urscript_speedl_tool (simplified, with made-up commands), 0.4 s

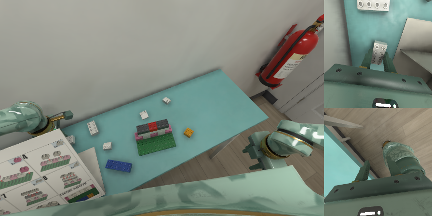R 316 548 135, -1 100 1, 12 1 -99, 48. L -396 581 213, 0 100 1, 35 1 -94, 30. Base. Head -9 57. Camera 620, 0 84 54, 100 0 0

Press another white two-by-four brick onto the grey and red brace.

right: speedl(in_tool([0.000, 0.000, 0.000, 0.00, 0.00, 0.00]), a=5)
right: rq_move(143)
left: speedl(in_tool([0.209, -0.009, -0.088, 0.01, 0.00, 0.06]), a=5)
left: rq_move(255)
set_base([0.000, 0.000, 0.000])
set_head([0.00, 0.00])
